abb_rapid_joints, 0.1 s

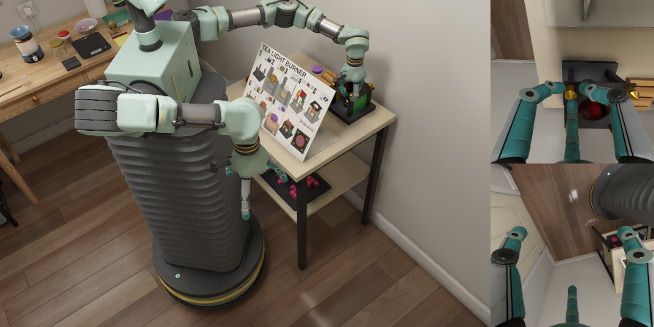R joints -17 137 15 116 -72 77 99, 389 -347 391, 0 0 -100, 0 100 0, 142, tips 0 -82 147, 71 41 147, -71 41 147. L joints 82 38 -97 60 -117 92 164, 608 345 131, 0 0 -100, -98 20 0, 25, tips 0 21 146, 18 -10 146, -18 -10 146. Torso joints 451. Base. Camera 599 -975 1235, -22 63 -75, 97 22 -10
T_ROB_R: MoveAbsJ [-17.1,137.0,14.6,116.1,-72.5,77.1,99.0], vmax, fine, tool0;
T_ROB_R: g_MoveTo 142.1;
T_ROB_R: Set_thumb [0.0,-81.8,146.7];
T_ROB_R: Set_index [70.7,40.8,146.7];
T_ROB_R: Set_middle [-70.7,40.9,146.7];
T_ROB_L: MoveAbsJ [82.5,38.3,-96.9,60.4,-117.0,91.9,163.8], vmax, fine, tool0;
T_ROB_L: g_MoveTo 25.3;
T_ROB_L: Set_thumb [0.0,20.5,146.3];
T_ROB_L: Set_index [18.4,-10.3,146.4];
T_ROB_L: Set_middle [-17.8,-9.9,146.3];
Set_torso [450.7];
Set_base [0.0,0.0,0.0];

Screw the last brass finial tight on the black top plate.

T_ROB_L: MoveAbsJ [82.5,38.3,-96.9,60.1,-116.9,92.0,163.5], vmax, fine, tool0;
T_ROB_L: g_MoveTo 22.9;
T_ROB_L: Set_thumb [0.0,18.5,146.3];
T_ROB_L: Set_index [16.2,-9.2,146.3];
T_ROB_L: Set_middle [-15.8,-8.8,146.2];
